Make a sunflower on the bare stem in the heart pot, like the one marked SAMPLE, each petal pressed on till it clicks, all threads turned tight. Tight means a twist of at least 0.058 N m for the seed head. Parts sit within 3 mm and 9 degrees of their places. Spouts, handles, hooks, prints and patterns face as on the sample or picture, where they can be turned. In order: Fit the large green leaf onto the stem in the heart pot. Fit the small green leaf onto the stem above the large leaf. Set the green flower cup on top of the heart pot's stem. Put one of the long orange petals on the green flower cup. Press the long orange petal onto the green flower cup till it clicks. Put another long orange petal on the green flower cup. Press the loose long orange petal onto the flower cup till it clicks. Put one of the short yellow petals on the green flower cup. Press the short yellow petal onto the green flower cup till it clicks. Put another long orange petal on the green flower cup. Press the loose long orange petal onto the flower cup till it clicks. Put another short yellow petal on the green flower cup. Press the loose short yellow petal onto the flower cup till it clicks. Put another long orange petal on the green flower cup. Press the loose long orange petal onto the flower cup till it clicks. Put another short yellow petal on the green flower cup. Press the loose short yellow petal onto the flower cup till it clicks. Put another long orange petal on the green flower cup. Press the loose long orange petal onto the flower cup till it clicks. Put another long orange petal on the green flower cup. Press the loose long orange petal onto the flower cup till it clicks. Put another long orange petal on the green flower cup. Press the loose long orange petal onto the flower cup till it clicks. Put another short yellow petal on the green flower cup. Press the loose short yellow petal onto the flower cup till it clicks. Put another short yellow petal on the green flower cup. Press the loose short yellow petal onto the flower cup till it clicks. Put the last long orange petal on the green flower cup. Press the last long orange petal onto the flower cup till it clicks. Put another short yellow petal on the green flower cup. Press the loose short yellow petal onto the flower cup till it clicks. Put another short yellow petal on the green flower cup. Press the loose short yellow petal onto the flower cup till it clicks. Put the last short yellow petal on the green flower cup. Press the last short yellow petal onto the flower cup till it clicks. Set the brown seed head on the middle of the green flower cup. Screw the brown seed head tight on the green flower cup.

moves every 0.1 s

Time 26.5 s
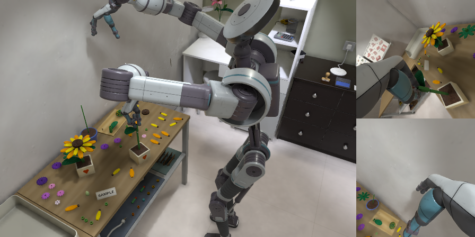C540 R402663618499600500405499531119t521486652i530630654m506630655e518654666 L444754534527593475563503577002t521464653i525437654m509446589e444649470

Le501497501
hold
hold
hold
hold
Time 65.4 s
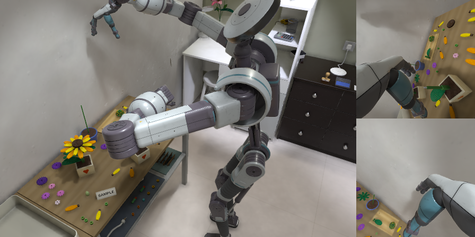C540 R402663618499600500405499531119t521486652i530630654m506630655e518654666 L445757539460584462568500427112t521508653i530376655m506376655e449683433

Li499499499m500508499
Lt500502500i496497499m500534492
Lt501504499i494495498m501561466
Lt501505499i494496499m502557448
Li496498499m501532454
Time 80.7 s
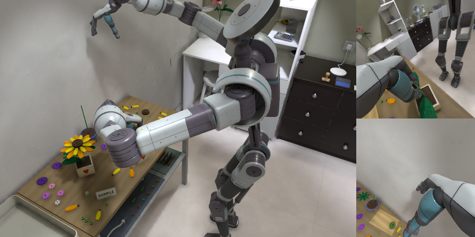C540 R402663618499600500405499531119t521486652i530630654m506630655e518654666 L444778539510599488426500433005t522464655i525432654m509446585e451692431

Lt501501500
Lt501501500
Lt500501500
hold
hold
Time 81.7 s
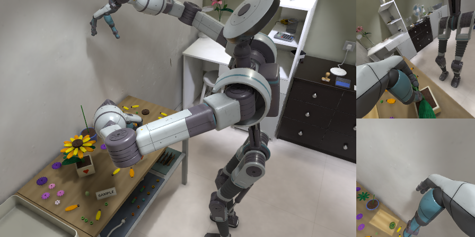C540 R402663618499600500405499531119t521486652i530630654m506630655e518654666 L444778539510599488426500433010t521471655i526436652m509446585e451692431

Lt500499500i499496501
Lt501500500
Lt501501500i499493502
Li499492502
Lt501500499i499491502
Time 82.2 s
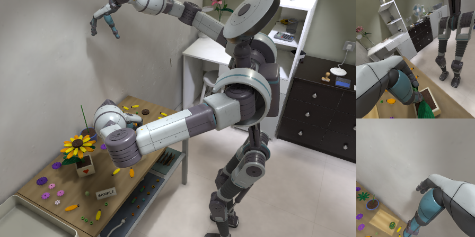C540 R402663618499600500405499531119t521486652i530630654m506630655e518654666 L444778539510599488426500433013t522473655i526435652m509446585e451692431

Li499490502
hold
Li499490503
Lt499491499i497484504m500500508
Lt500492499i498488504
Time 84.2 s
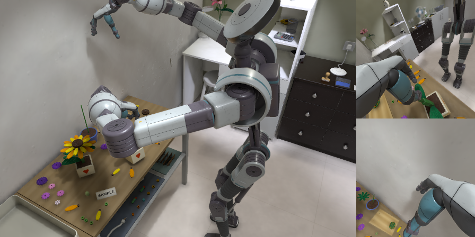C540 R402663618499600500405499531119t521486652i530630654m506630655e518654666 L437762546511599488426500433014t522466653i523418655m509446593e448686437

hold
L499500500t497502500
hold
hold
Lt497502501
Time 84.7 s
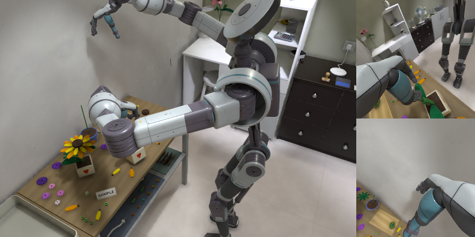C540 R402663618499600500405499531119t521486652i530630654m506630655e518654666 L437762546510599488426500433014t521466653i523418655m509446593e448685437

hold
hold
hold
hold
hold
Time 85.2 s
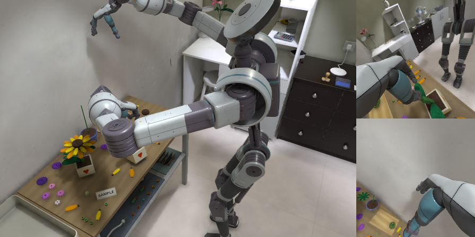C540 R402663618499600500405499531119t521486652i530630654m506630655e518654666 L437762546510599488426500433014t521466653i523418655m509446593e448685437

Lt499503500
hold
hold
hold
hold
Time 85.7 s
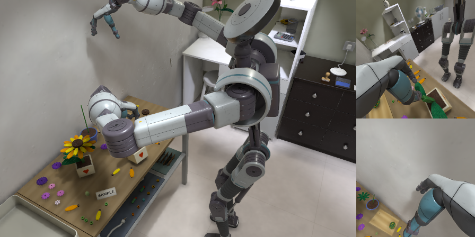C540 R402663618499600500405499531119t521486652i530630654m506630655e518654666 L437762546510599488426500433015t521467653i523418655m509446593e448685437

hold
hold
Lt499501500
hold
hold
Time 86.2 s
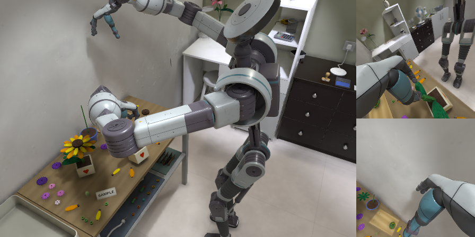C540 R402663618499600500405499531119t521486652i530630654m506630655e518654666 L437762546510599488426500433015t521468653i523418655m509446593e448685437

hold
hold
Lt499500500
hold
hold
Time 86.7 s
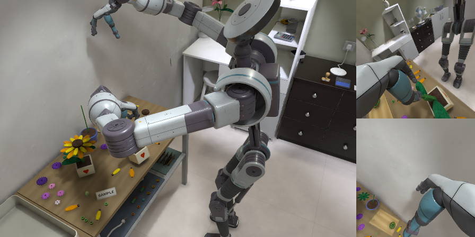C540 R402663618499600500405499531119t521486652i530630654m506630655e518654666 L437762546510599488426500433016t521468653i523418655m509446593e448685437

hold
hold
Lt499499500
hold
hold
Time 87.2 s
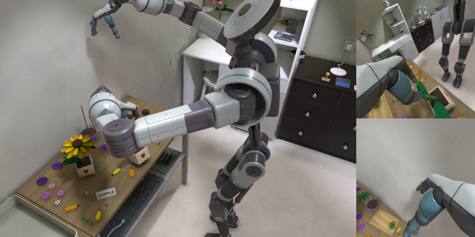C540 R402663618499600500405499531119t521486652i530630654m506630655e518654666 L437762546510599488426500433016t521468653i523418655m509446593e448685437

hold
hold
Lt499498500
hold
Lt499498499
L501501500
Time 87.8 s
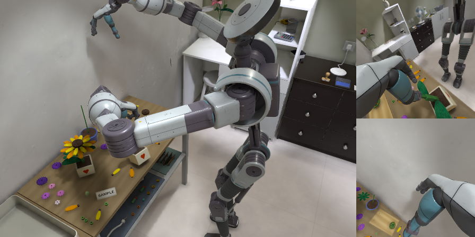C540 R402663618499600500405499531119t521486652i530630654m506630655e518654666 L437762546510599488426500433015t522467653i523418655m509446593e448685437

L502501499e500497498
L504502497e501497496
L506502494
L509503493
L510503491t499498500
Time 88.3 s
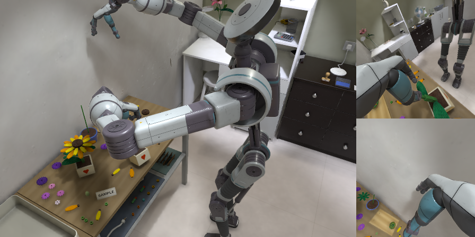C540 R402663618499600500405499531119t521486652i530630654m506630655e518654666 L440762544510599488426499433015t522467653i523418655m509446593e449684435

L510503491t498498500
L511503491
L511503491
L511504491t498497500
L510504491e504499490
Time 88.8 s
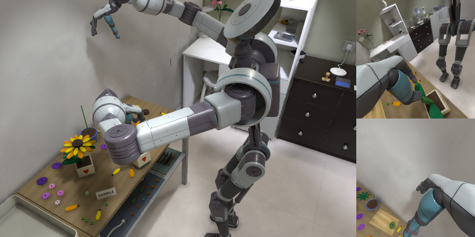C540 R402663618499600500405500531119t521486652i530630654m506630655e518654666 L446763538510599488426499433013t522466653i523418655m509446593e451684428

L510503492
L509501492
L509502492t498501500
L507502493
L506502495t498502500
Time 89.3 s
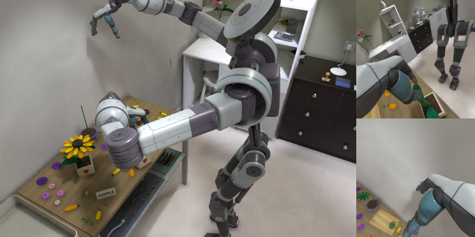C540 R402663617499600500405499531119t521486652i530630654m506630655e518654666 L450763534510599488426500433012t522464653i523418655m509446593e453684423

L504502495t498502500
L504502496t498503500
L504502496t497503501
L503501496t497504501
L503499495
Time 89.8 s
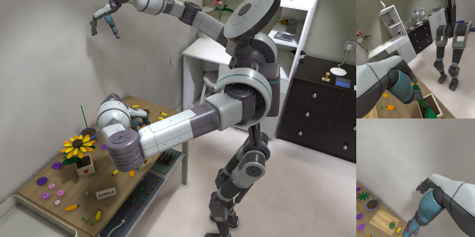C540 R402663618499600500405499531119t521486652i530630654m506630655e518654666 L453764532510599488426500433013t522465653i523418655m509446593e455684420

L503496495
L503492496
L503488497t497503500e501491495
L503483497t501500500
L503479498t502499499
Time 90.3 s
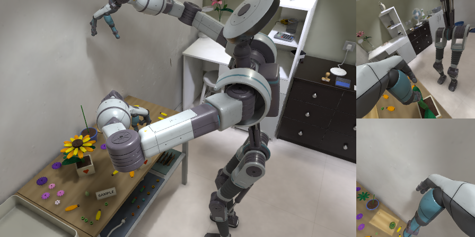C540 R402663618499600500405500531119t521486652i530630654m506630655e518654666 L455757530510599488426500433016t520469654i523418655m509446593e456681418

L502478499
L501482500
L499487500
L499493500
hold
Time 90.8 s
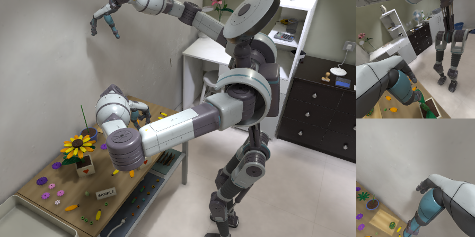C540 R402663618499600500405499531119t521486652i530630654m506630655e518654666 L455750530510599488426500433015t521467653i523418655m509446593e456679416

L500500500
hold
hold
hold
L501502498502500502500
L503503494504500504500
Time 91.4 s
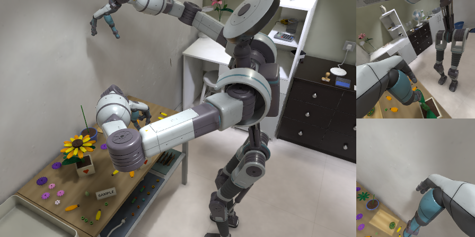C540 R402663618499600500405499531119t521486652i530630654m506630655e518654666 L455751529508599490426500433015t521467653i523418655m509446593e457679416

L506506488508500507500e516500475
L509507484511500509500e523501465
L510509481513500511500e529503459
L511510481514500512500
L510510481514500513500
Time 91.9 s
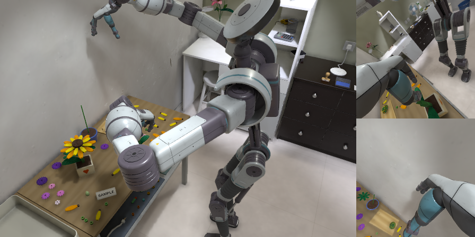C540 R402663617499600500405499531119t521486652i530630654m506630655e518654666 L459755522490599511426500433015t521467653i523418655m509446593e469680398

L509510481514500513500
L510511481514500512500
L510512482514500512500
L509520483512500511500
L507531487510500509500
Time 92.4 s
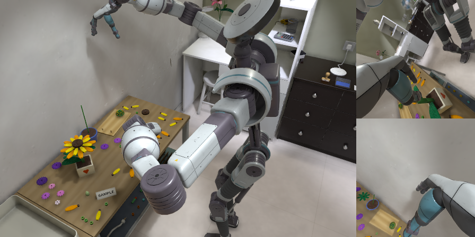C540 R402663617499600500405499531119t521486652i530630654m506630655e518654666 L463763513469589534426500433015t521467653i523418655m509446593e490683379

L502541493506500505500
L499547499502500502500e495512505
L497550502e488514511
L498550503e487517513
L499549501e488519514
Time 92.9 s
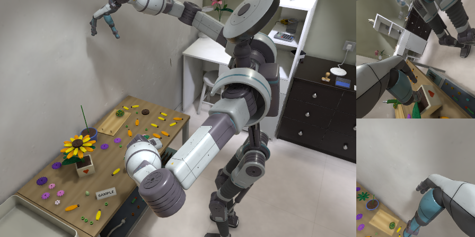C540 R402663618499600500405499531119t521486652i530630654m506630655e518654666 L462788514467587537426500433015t521467653i523418655m509446593e489690381

L499548501e489519513
L499542501
L499535501
L499528501
L498522502
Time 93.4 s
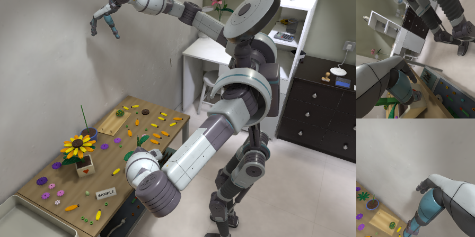C540 R402663618499600500405499531119t521486652i530630654m506630655e518654666 L461808514467587537426500433015t521467653i523418655m509446593e484700387

L497516503
L496512505
L496507507
L495502509e491501508
L494500510
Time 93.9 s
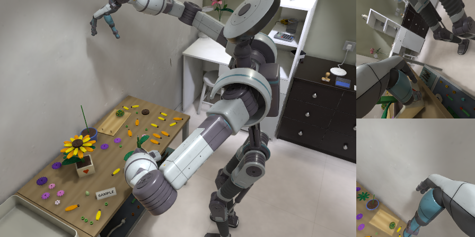C540 R402663618499600500405499531119t521486652i530630654m506630655e518654666 L459812518467587537426500433015t521467653i523418655m509446593e481703391

L495500510
L494499510
L493500512t497499500
L491500513i500502500m500500499
L490501515t496497500i500503500m500500497
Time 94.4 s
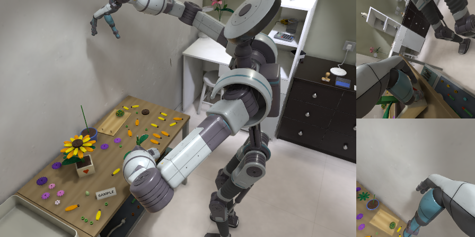C540 R403662617499600500405499531119t521486652i530630654m506630655e518654666 L457812521467587536427500432015t527468653i524418655m509446592e478704394

L489501516m500501496
L489502516m500500496
L489502516i499500499m500500497
L489502516
L489502516i499499500
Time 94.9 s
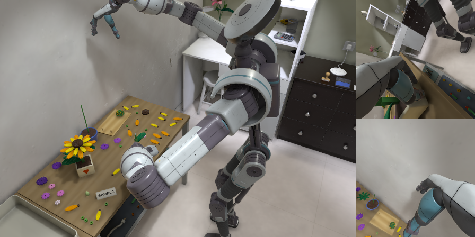C540 R403662617499600500405499531119t521486652i530630654m506630655e518654666 L455811527467587535427500432014t531467653i524420654m509446587e475705398

L490502514m500500501
L492502511t491497499i499500500m499500500
Lm500500499
hold
hold
